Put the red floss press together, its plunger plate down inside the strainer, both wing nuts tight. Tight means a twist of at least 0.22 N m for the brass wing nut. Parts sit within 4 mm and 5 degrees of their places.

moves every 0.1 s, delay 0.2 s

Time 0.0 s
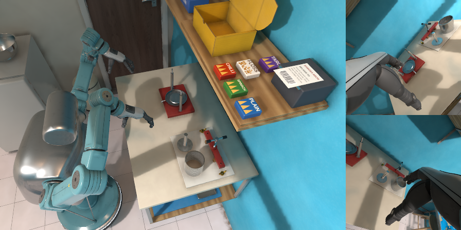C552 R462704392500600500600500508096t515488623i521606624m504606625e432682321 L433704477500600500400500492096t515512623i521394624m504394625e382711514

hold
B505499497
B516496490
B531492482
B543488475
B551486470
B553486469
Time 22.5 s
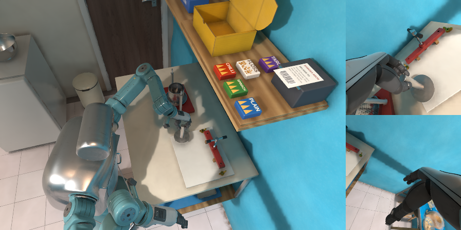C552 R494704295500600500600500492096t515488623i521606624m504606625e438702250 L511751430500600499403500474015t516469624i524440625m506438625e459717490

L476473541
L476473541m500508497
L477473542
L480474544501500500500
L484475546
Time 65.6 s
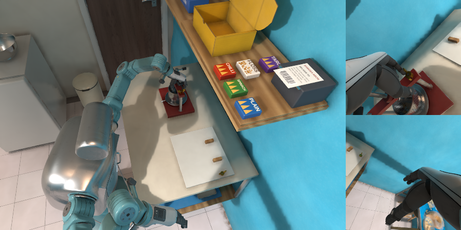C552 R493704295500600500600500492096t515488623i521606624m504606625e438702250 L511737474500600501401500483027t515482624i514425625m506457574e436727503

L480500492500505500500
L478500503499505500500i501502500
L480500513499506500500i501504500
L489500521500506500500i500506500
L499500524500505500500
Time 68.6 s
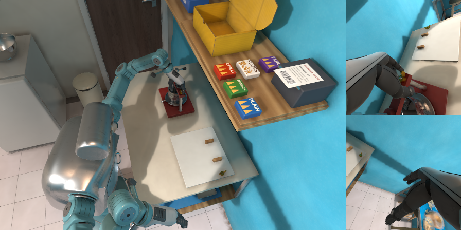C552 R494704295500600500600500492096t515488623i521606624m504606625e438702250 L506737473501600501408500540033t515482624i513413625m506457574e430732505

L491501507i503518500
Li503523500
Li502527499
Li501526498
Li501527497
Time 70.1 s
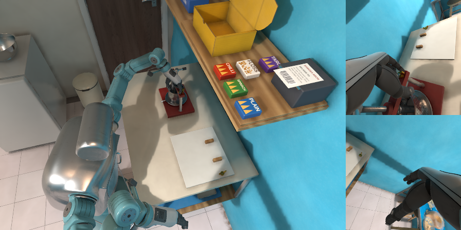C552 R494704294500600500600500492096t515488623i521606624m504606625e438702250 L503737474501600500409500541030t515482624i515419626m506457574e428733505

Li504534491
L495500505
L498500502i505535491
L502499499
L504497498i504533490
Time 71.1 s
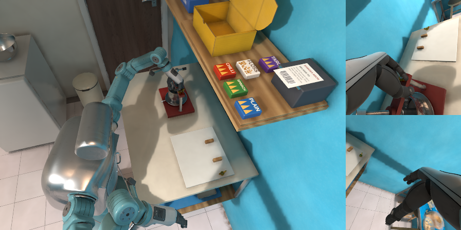C552 R493704295500600500600500493096t515488623i521606624m504606625e438702250 L506733473500600500408500540013t515482624i519453617m506457574e434729504

L525505459i499486502e523484491
L527512454500502500500e524487490
L527516453500503500500
L527516453499503499500
L527517454499503499500
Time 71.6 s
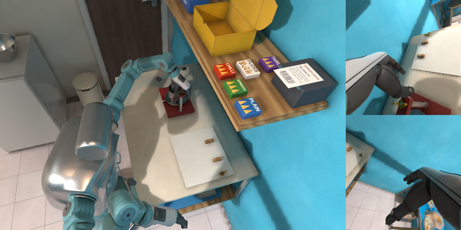C552 R493704295500600500600500492096t515488623i521606624m504606625e438702250 L517734453499600501409499542027t515483624i515424625m506457574e447721498

L526517454500503500500
L526517454500503500500
L527518453499503499500e530491476
L527518454499503499500
L526517454500503499500
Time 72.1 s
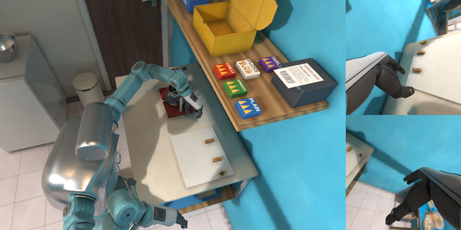C552 R493704295500600500600500492096t515488623i521606624m504606625e438702250 L531743428499600501412499548027t515483624i515424625m506457574e463716487

L526518454500503500500
L527518455500503499500
L527518455500503499500
L526519455500503499500e526503460
L527520455499502499500e524506458
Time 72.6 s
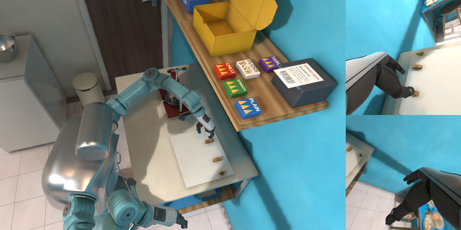C552 R493704295500600500600500492096t515488623i521606624m504606625e438702250 L545752404500600501415499552027t515483624i515424625m506457574e480716468

L528521456499502499500e522508455
L528521457500502499500
L526522461500502499500
L520522471
L513519482500501499500
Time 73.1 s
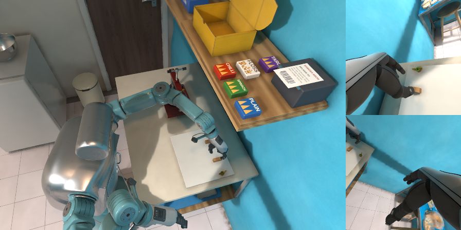C552 R493704295500600500600500492096t515488623i521606624m504606625e438702250 L559763380499600501417499556027t515483624i515424625m506457574e491721443

L506511493
L502503498
hold
hold
hold
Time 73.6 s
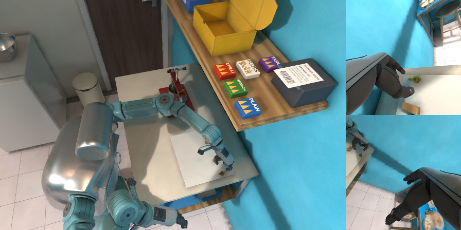C552 R493704295500600500600500492096t515488623i521606624m504606625e438702250 L564770373500600501418500557027t515483624i515424625m506457574e492725437

L500502500t500499500
L503510495499502500500t500498500i500501500
L505519490499505501500t501489499i501510499m500500499
L504524490t500498500i500502500m500499500
L502526496t501493499i501507499m500500499
L501522499t500502501i500498501m500500501
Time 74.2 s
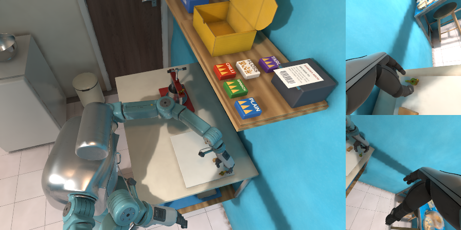C552 R493704295500600500600500492096t515488623i521606624m504606625e438702250 L565777370499600500421500561018t515476624i516430625m506456574e493729433

L500516500
L500508500
hold
hold
hold
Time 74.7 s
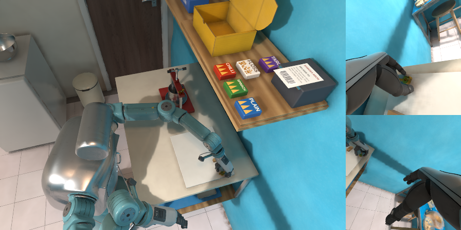C552 R493704295500600500600500492096t515488623i521606624m504606625e438702250 L565784369500600500420500561021t515478625i516428626m506457575e493733433

Lt500495500i499504500
Lt500493500i499506500
Lt500493500i500507500
Lt500494500i500507500
Lt500495500i501507500
Lt500494500i501507500
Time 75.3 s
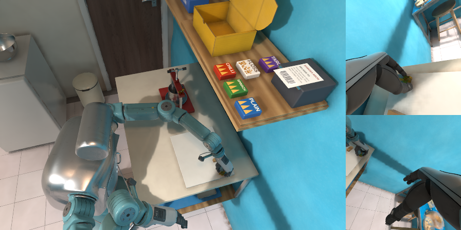C552 R493704295500600500600500492096t515488623i521606624m504606625e438702250 L565784369499600500420500561010t515471625i515435626m506457575e493733433

Lt500499499i500503499
Lt501494498i501507498m500500499
Lt501489496i502512496m500500497
Lt501485495i502514495
Lm500500497
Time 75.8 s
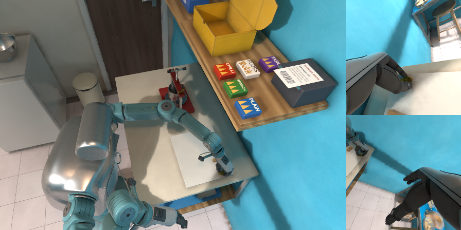C552 R493704295500600500600500492096t515488623i521606624m504606625e438702250 L565784369499600500420500561006t516469624i516439626m506456574e493733433

Lt501486496m500500497
Lm500500497
Lm500500497
hold
L500498499m500500497
L500491492
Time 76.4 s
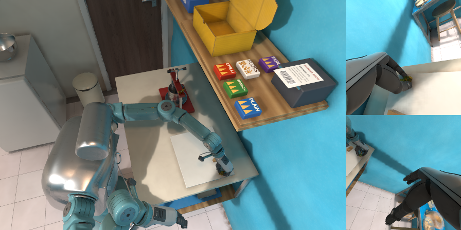C552 R493704295500600500600500492096t515488623i521606624m504606625e438702250 L565784369499600500420500561006t516468624i515439625m507456568e493733433

L499482487m500500497e500488488
L491473493500498500500e498479502
L482468505500494500500m500500497
L473470521500491500500
L468476531500490500500
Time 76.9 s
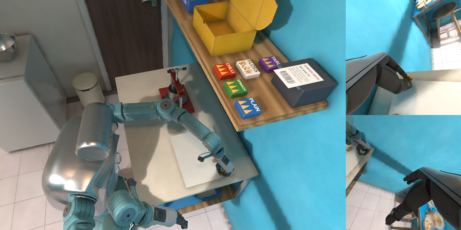C552 R493704295500600500600500492096t515488623i521606624m504606625e438702250 L562773367500600500418500557006t516468624i515439625m507456564e493726434

L467480537500490500500
L467481538500489500500
L467481539500489501500e479482541
L467482539500490501500e477485539
L467483540500490501500e476489538
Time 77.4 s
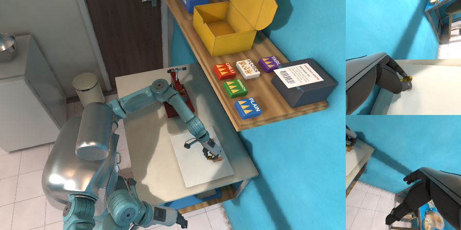C552 R493704295500600500600500492096t515488623i521606624m504606625e438702250 L545762386501600499409501541006t516468624i515439625m507456563e484715459

L467484540501489501500e473491536
L467484540501489501500e471493535
L467485540500490501500e470497533
L467483540500490501500
L467483540501490501500
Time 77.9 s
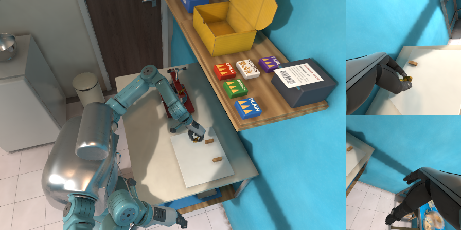C552 R494704295500600500600500492096t515488623i521606624m504606625e438702250 L528753407501600499403501522006t516468624i515439625m507456563e470711479

L467485540501489501500
L468485540500489501500
L468485541500490501500
L468484542501490501500
L469485542501490501500
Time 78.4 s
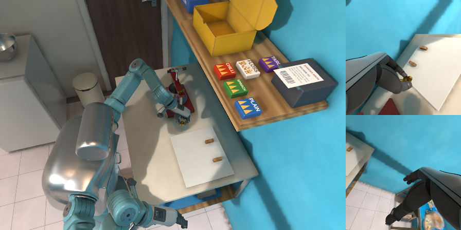C552 R493704295500600500600500492096t515488623i521606624m504606625e438702250 L511745429501600499400501503006t516468624i515439625m507456563e452714494

L469485542501489501500
L470485543501489501500
L471485543500489501500
L472485544500489501500
L474486543501490501500
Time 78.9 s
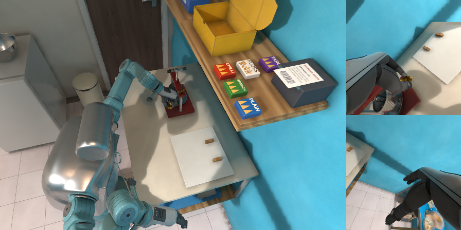C552 R493704295500600500600500492096t515488623i521606624m504606625e438702250 L495737451501600499401501483006t516468624i515439625m507456563e436724502

L480489533501492501500
L487493522500495501500
L492495517500496501500
L492495516501496501500
L492495516501496500500
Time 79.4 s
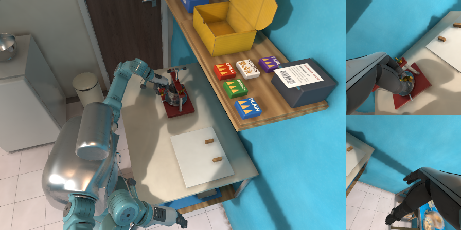C552 R493704295500600500600500492096t515488623i521606624m504606625e438702250 L485732467500600499404500471006t516468624i515439625m507456563e428731505

L493495516500496500500e493504501
L494496516500497500500e493503500
L494496515501497500500
Re500500501 L494496515501496501500e485496501
L495496515500496501500e485496499
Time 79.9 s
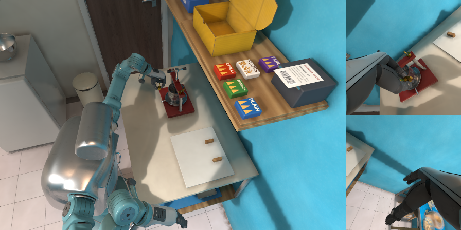C552 R493704295500600500600500492096t515488623i521606624m504606625e438702250 L482730475501600500407501464006t516468624i515439625m507456563e425733505

L494495516500496500500e485497500
L494494517501496500500e486497500
L494493524500494500500e483497500
L494492538500491500500e478495499
L500493548500490500500e479492498
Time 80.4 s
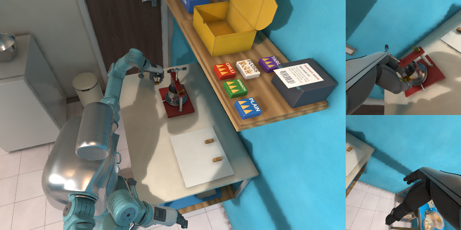C552 R493704295500600500600500492096t515488623i521606624m504606625e438702250 L479728485500600500410500457006t516468624i515439625m507456563e417731506

L511495549501490500500e487488498
L523499546501491500500e498486498
L532501542501492500500e510487499
L534504537501493500500e519491500
L531505531501495499500e520495500
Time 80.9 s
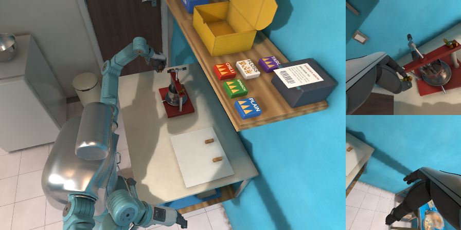C552 R493704295500600500600500492096t515488623i521606624m504606625e438702250 L487726509499600500418499442006t516468624i515439625m507456563e414725505

L527505527501496499500e522500500
L522508521500496499500e517502500
L515512514e505500500
L507508508e497496499
L503503502501499500500e498496499
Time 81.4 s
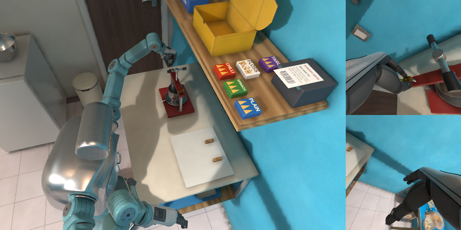C552 R494704295500600500600500492096t515488623i521606624m504606625e438702250 L500730522500600500423500436006t516468624i515439625m507456563e422724505

hold
hold
hold
L500500500
L500501500
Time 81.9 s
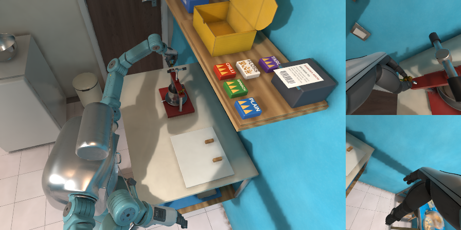C552 R493704295500600500600500492096t515488623i521606624m504606625e438702250 L500730522500600501423500436006t516468624i515439625m507456563e422723504

L500503500
L501504499
L501505499
L501506499
L501505499
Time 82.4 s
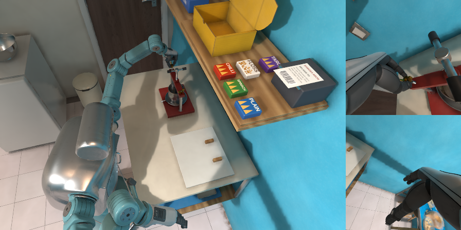C552 R493704295500600500600500492096t515488623i521606624m504606625e438702250 L501732522500600500423500436006t516468624i515439625m507456563e421724505

L501505499
L501505500
L500505500
L500505500
L500505500
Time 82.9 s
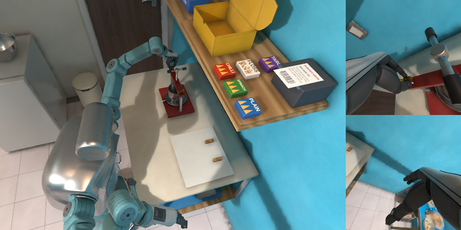C552 R493704295500600500600500492096t515488623i521606624m504606625e438702250 L501735522500600500423500436006t516468624i515439625m507456563e420724505

L500505500
L500505500
L500505500
L500504500
L500503500
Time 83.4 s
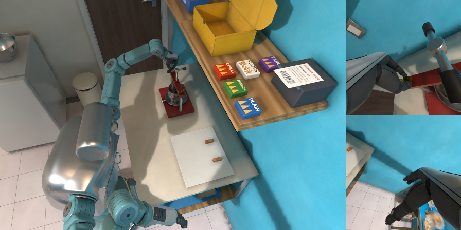C552 R493704295500600500600500492096t515488623i521606624m504606625e438702250 L501738522500600501423500436006t516468624i515439625m507456563e418723504

hold
hold
L500500500
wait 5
Lt500492498i501508498m500499500
L499500500t500499500i500501500m500499500
L498499499t500501500i500499500m500501500
L497498498t500502500i500499500m500501500
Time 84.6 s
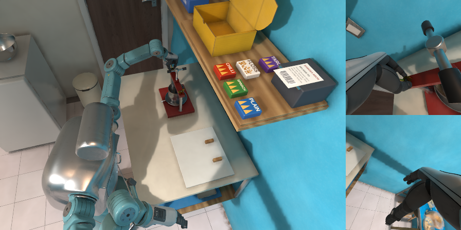C552 R493704295500600500600500492096t515488623i521606624m504606625e438702250 L501738522500600501423500436007t516469624i515437626m507455563e417723504

L497498498t500503500i500499500
L497497498t500503500i500499499
L497497497499500500500t500507500i500495499m500500503
L496497497t500512500i501489498m500500506
L497497498i501490499m500500506
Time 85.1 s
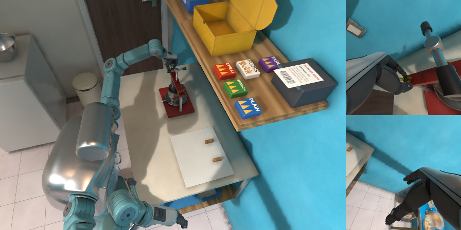C552 R493704295500600500600500492096t515488623i521606624m504606625e438702250 L500737521500600500423500436014t515473624i515431626m507456564e416722504

L498498498m499500506
Li500499500m499500506
Li500502501
hold
L500500500
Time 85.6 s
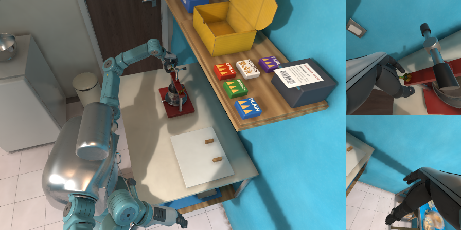C552 R493704295500600500600500492096t515488623i521606624m504606625e438702250 L499736520500600500423500436029t515483624i516422625m506457573e415722504

L500500499500501499500
L503499492500503499500
L504499484500505500500
L497500481500505500500
L487500484500506500500
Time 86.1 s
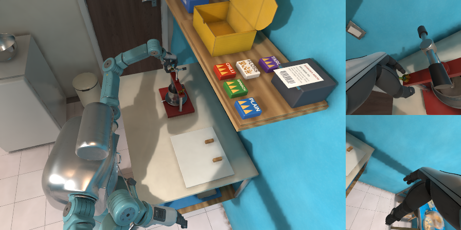C552 R493704295500600500600500492096t515488623i521606624m504606625e438702250 L500736515500600500420500440028t515483624i516423626m506457574e416722504

L479499493500506500500
L477500503500506500500
L481500514500505500500i499503499
L488500521500505500500i499504499
L499500524500506500500i499504499
